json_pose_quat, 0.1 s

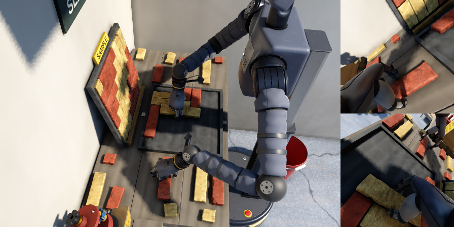R 374 -37 33, 0 -28 -96, 0 96 -28, 44, tips 15 17 124, 24 76 125, 6 76 125, -10 43 56, -22 42 51. L 401 337 24, -3 0 -100, -100 -2 3, 57, tips 15 -11 125, 24 -82 126, 6 -82 125, -10 -40 66, -21 -38 59. Base. Camera 327 996 1176, 6 -66 -75, -99 -12 2
{"right": {"position": [0.374, -0.037, 0.033], "rotation": [0.000, 0.001, -0.990, 0.139], "gripper": 0.044, "thumb": [0.015, 0.017, 0.124], "index": [0.024, 0.076, 0.125], "middle": [0.006, 0.076, 0.125], "ring": [-0.010, 0.043, 0.056], "little": [-0.022, 0.042, 0.051]}, "left": {"position": [0.401, 0.337, 0.024], "rotation": [0.010, 0.715, -0.699, -0.010], "gripper": 0.057, "thumb": [0.015, -0.011, 0.125], "index": [0.024, -0.082, 0.126], "middle": [0.006, -0.082, 0.125], "ring": [-0.010, -0.040, 0.066], "little": [-0.021, -0.038, 0.059]}, "base": [0.000, 0.000, 0.000]}

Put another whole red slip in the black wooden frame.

{"right": {"position": [0.377, -0.037, 0.029], "rotation": [-0.002, 0.000, -0.990, 0.139], "gripper": 0.029, "thumb": [0.019, 0.058, 0.111], "index": [0.022, 0.054, 0.120], "middle": [0.005, 0.056, 0.119], "ring": [-0.010, 0.042, 0.056], "little": [-0.022, 0.042, 0.050]}, "left": {"position": [0.400, 0.337, 0.014], "rotation": [0.008, 0.714, -0.700, -0.009], "gripper": 0.056, "index": [0.024, -0.083, 0.126], "middle": [0.006, -0.083, 0.125], "little": [-0.021, -0.039, 0.059]}}
